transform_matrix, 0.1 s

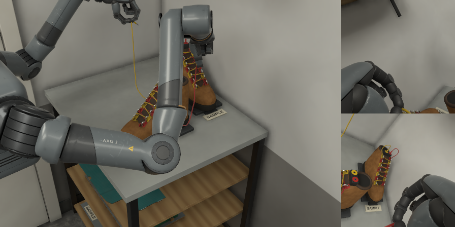R 636 -162 372, 12 -3 -99, 72 69 7, 0, tips 17 38 108, 24 49 109, 6 45 63, -14 43 56. L 650 216 377, 23 -36 -90, -81 45 -38, 0, tips 17 -39 107, 24 -49 109, 6 -45 63, -14 -43 56. Base. Camera -100 -944 951, 51 64 -58, 78 -62 0
right matrix: -0.682 0.721 0.123 0.636 0.723 0.690 -0.032 -0.162 -0.108 0.067 -0.992 0.372; gripper: 0.000; thumb: 0.017 0.038 0.108; index: 0.024 0.049 0.109; middle: 0.006 0.045 0.063; ring: -0.014 0.043 0.056
left matrix: -0.545 -0.806 0.230 0.650 -0.817 0.449 -0.361 0.216 0.188 -0.385 -0.904 0.377; gripper: 0.000; thumb: 0.017 -0.039 0.107; index: 0.024 -0.049 0.109; middle: 0.006 -0.045 0.063; ring: -0.014 -0.043 0.056
base: 0.000 0.000 0.000

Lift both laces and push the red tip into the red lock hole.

right matrix: -0.674 0.735 0.073 0.649 0.735 0.677 -0.028 -0.132 -0.070 0.035 -0.997 0.322; thumb: 0.021 0.058 0.096; index: 0.023 0.031 0.094
left matrix: -0.520 -0.824 0.225 0.658 -0.824 0.414 -0.387 0.193 0.225 -0.386 -0.894 0.319; thumb: 0.021 -0.058 0.095; index: 0.023 -0.032 0.094; ring: -0.013 -0.042 0.056
